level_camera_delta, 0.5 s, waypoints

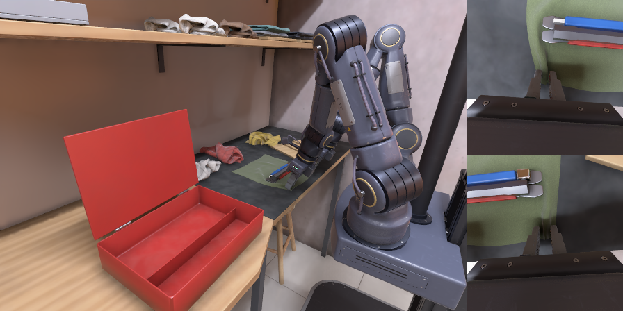R 334 455 992, -27 94 22, 62 0 78, 18. L 216 455 847, -27 94 21, 62 0 78, 13. Base. Camera 471, 1 38 93, 100 -2 0

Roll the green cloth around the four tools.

R498502498499500500492 L501502502501500499492 B500500500
